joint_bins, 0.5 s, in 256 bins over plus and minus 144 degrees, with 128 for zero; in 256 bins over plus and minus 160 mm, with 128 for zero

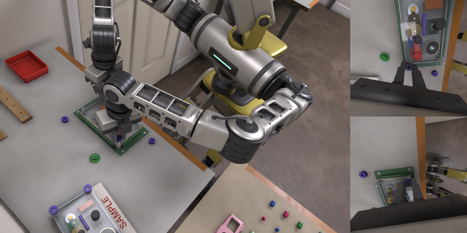R joints 125 46 -122 113 -70 76 133, 401 -197 55, 0 0 -100, -97 -25 0, 18. L joints 103 5 -98 75 -76 87 -31, 464 -31 55, 0 0 -100, -98 17 0, 18. Torso joints 254. Base. Camera 719 316 737, -51 -36 -78, -74 65 18

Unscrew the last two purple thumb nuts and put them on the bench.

124 130 134 128 125 132 73 1 131 127 124 128 132 125 184 0 128 128 128 128
